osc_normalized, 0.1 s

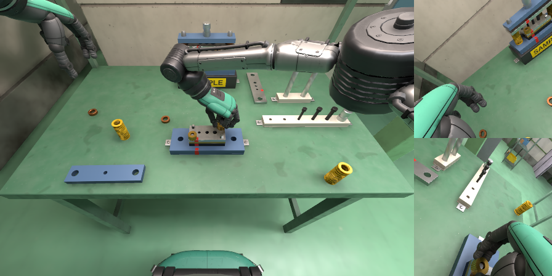R 502 -41 74, 1 0 -100, -8 -100 0, 16, tips 9 32 123, 24 59 125, 7 65 125, -10 43 56, -22 41 51. L 518 287 259, -1 1 -100, -100 0 1, 71, tips 15 -4 124, 24 -89 125, 6 -89 125, -10 -40 66, -21 -39 59. Base. Head 0 44. Camera 139 0 461, 62 0 -79, 0 -100 0

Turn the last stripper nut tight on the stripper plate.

[0.001, -0.002, 0.000, 0.000, 0.000, 0.000, 1.00, 0.000, 0.000, 0.000, 0.000, 0.000, 0.000, 0.000, 0.000, 0.000, 0.000, 0.000, 0.000, 0.000, 0.000, 0.000, 0.000, 0.000, 0.000, 0.000, 0.000, 0.000, -0.47, 0.000, 0.000, 0.000, 0.000, 0.000, 0.000, 0.000, 0.000, 0.000, 0.000, 0.000, 0.000, 0.000, 0.000, 0.000, 0.000, 0.000, 0.000, 0.000, 0.000]
